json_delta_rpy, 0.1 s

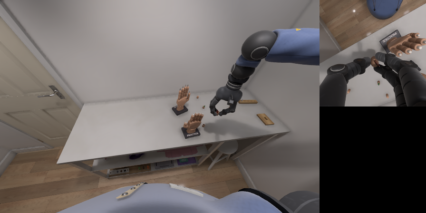R 539 -334 1118, -5 -2 -100, 38 93 -3, 6, tips 0 -15 177, 15 15 178, -15 13 178. Base. Camera 134 -5 1608, 67 3 -75, 4 -100 -1

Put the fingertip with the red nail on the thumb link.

{"arm": {"position": {"x": -0.6, "y": 16.5, "z": 10.6}, "rotation": {"roll": 0.5, "pitch": 0.7, "yaw": 8.5}, "grip": 0.00}}
